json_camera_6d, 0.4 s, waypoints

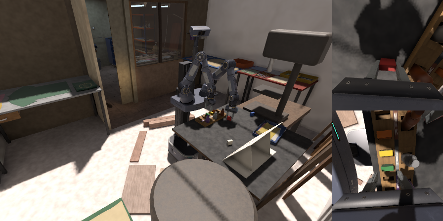R 430 -13 1696, 0 86 51, 58 42 -70, 54. L 644 69 1696, 0 86 51, -81 -31 51, 43. Base. Camera 1759, 0 -86 -51
{"right": {"position": [0.430, -0.013, 1.696], "rotation": [0.812, -0.298, 0.501, 0.583, 0.416, -0.697], "gripper": 0.054}, "left": {"position": [0.644, 0.069, 1.696], "rotation": [-0.592, 0.414, -0.692, -0.806, -0.306, 0.506], "gripper": 0.043}, "base": [0.000, 0.000, 0.000]}

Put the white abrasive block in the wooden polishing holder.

{"right": {"position": [0.439, -0.026, 1.646], "rotation": [0.901, -0.225, 0.371, 0.434, 0.461, -0.774], "gripper": 0.054}, "left": {"position": [0.644, 0.062, 1.691], "rotation": [-0.595, 0.409, -0.692, -0.804, -0.305, 0.511], "gripper": 0.038}, "base": [0.000, 0.000, 0.000]}
